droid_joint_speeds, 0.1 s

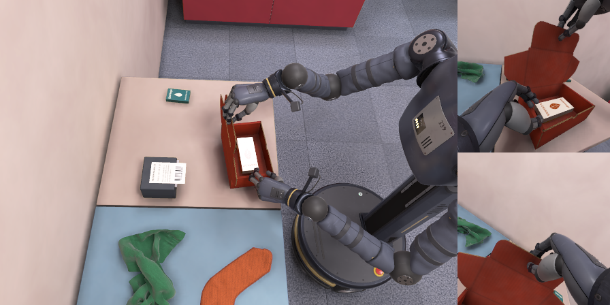R joints 39 14 -24 108 13 -73 26, 647 -97 263, 43 19 -88, 88 10 46, 0, tips 16 40 123, 23 53 125, 8 52 125, -10 40 63, -21 40 57. L joints 12 17 -28 105 35 -41 41, 534 -2 92, 12 -77 -63, -98 0 -19, 25, tips 16 -27 124, 23 -67 125, 6 -67 125, -10 -40 66, -21 -39 60. Torso joints 718. Base. Camera 724 520 1134, -7 -50 -86, -100 3 6

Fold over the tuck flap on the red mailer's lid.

[-0.28, 0.04, 0.00, 0.13, -0.25, 0.50, 0.04, 1.00, 0.000, 0.000, 0.000, 0.000, 0.000, 0.000, 0.000, 0.000, 0.000, 0.000, 0.000, 0.000, 0.000, 0.000, 0.000, 0.01, 0.00, 0.00, -0.01, 0.01, 0.00, 0.00, 0.71, -0.010, 0.008, 0.009, 0.000, 0.000, 0.000, 0.000, 0.000, 0.000, 0.000, 0.000, 0.000, 0.000, 0.000, 0.000, 0.000, 0.000, 0.000, 0.00]
